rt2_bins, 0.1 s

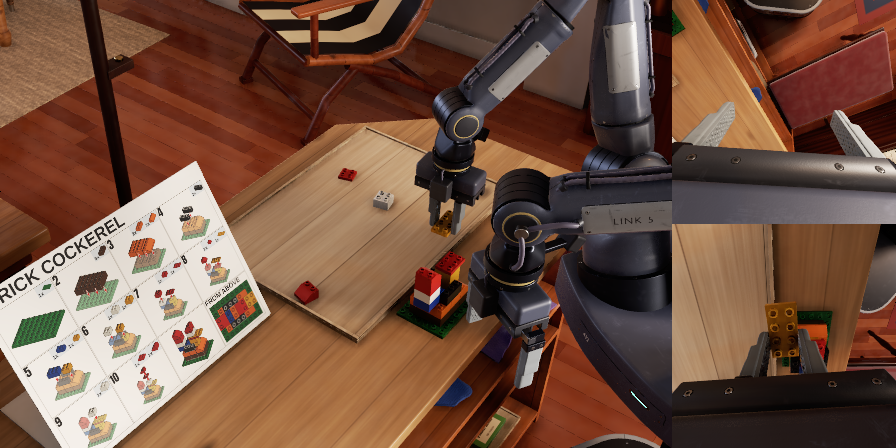R 298 -350 129, 0 0 -100, -57 82 0, 31. L 444 41 269, 0 0 -100, 0 100 0, 110. Base. Camera 929 653 1084, -30 -71 -64, -92 38 1

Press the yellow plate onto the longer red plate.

0 132 140 126 127 128 124 254 128 128 128 128 128 128 0 128 128 128
